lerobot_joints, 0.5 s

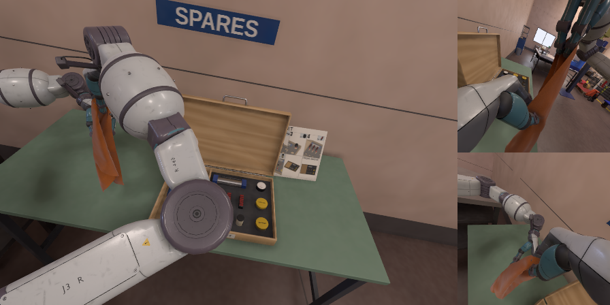R joints 132 34 -76 102 109 -71 7, 627 62 517, -8 4 -100, 38 92 1, 0, tips 20 51 154, 30 63 155, 8 61 155. L joints 112 59 -85 100 147 -64 -5, 619 135 347, -65 -50 -57, -61 79 0, 0, tips 20 -50 154, 31 -64 155, 8 -60 155. Torso joints 455. Base. Camera 296 -562 928, 67 31 -67, 52 -84 13
{"right_j1.pos": 131.9, "right_j2.pos": 33.7, "right_j3.pos": -76.1, "right_j4.pos": 102.0, "right_j5.pos": 109.5, "right_j6.pos": -71.3, "right_j7.pos": 7.1, "right_grip.pos": 0, "right_thumb_x.pos": 20.5, "right_thumb_y.pos": 51.3, "right_thumb_z.pos": 153.9, "right_index_x.pos": 29.8, "right_index_y.pos": 63.4, "right_index_z.pos": 155.1, "right_middle_x.pos": 8.0, "right_middle_y.pos": 61.3, "right_middle_z.pos": 154.6, "left_j1.pos": 112.0, "left_j2.pos": 59.2, "left_j3.pos": -85.0, "left_j4.pos": 99.9, "left_j5.pos": 146.6, "left_j6.pos": -64.2, "left_j7.pos": -5.5, "left_grip.pos": 0, "left_thumb_x.pos": 20.0, "left_thumb_y.pos": -49.6, "left_thumb_z.pos": 153.8, "left_index_x.pos": 30.7, "left_index_y.pos": -63.6, "left_index_z.pos": 155.3, "left_middle_x.pos": 8.4, "left_middle_y.pos": -60.4, "left_middle_z.pos": 154.5, "t1.pos": 455.0, "forward.pos": 0.0, "left.pos": 0.0, "turn_left.pos": 0.0}

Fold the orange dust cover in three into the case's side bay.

{"right_j1.pos": 131.8, "right_j2.pos": 33.7, "right_j3.pos": -76.2, "right_j4.pos": 102.0, "right_j5.pos": 109.5, "right_j6.pos": -71.3, "right_j7.pos": 7.2, "right_grip.pos": 0, "right_thumb_x.pos": 26.8, "right_thumb_y.pos": 92.0, "right_thumb_z.pos": 133.8, "right_index_x.pos": 28.0, "right_index_y.pos": 36.3, "right_index_z.pos": 142.3, "right_middle_x.pos": 6.7, "right_middle_y.pos": 47.7, "right_middle_z.pos": 147.6, "left_j1.pos": 112.0, "left_j2.pos": 59.2, "left_j3.pos": -85.1, "left_j4.pos": 99.8, "left_j5.pos": 146.6, "left_j6.pos": -64.3, "left_j7.pos": -5.5, "left_grip.pos": 0, "left_thumb_x.pos": 26.7, "left_thumb_y.pos": -89.8, "left_thumb_z.pos": 133.9, "left_index_x.pos": 27.8, "left_index_y.pos": -34.7, "left_index_z.pos": 141.6, "left_middle_x.pos": 6.7, "left_middle_y.pos": -47.9, "left_middle_z.pos": 147.1, "t1.pos": 455.0, "forward.pos": 0.0, "left.pos": -0.1, "turn_left.pos": 0.0}
